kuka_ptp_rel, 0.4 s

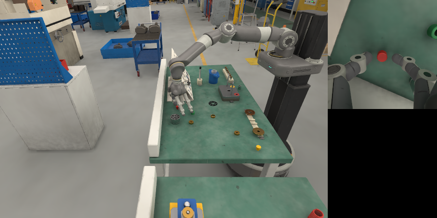R joints 10 77 47 52 -73 80 -105, 783 118 884, 0 0 -100, -36 93 0, 40, tips 0 -33 175, 30 125 157, 0 30 178, -30 125 157. Torso joints 841. Base. Camera 944 1156 1587, -5 -82 -57, -99 11 -6

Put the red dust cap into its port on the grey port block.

PTP_REL {A1 -0.06, A2 0.14, A3 -0.06, A4 0.02, A5 0.01, A6 -0.19, A7 0.15}
GRIP(34.0)
SET_thumb({thumb_x 0.0, thumb_y 4.0, thumb_z 0.1})
SET_middle({middle_x 0.0, middle_y -5.3, middle_z 0.4})
